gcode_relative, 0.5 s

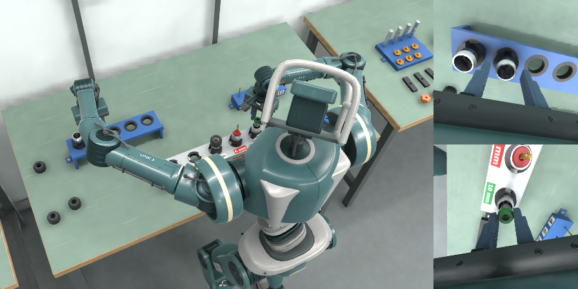R 352 -116 967, -1 0 -100, 86 50 -1, 25. L 566 413 931, 0 0 -100, 1 -100 0, 50. Base. Camera -480 543 2307, 49 -29 -82, -44 -90 6

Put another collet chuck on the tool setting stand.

T1 G91 G1 X-0.3 Y-0.4 Z-26.6 A0.0 B0.0 C0.0 S15.5
T2 G91 G1 X0.0 Y0.4 Z-16.5 A-0.1 B-0.4 C0.0 S21.6
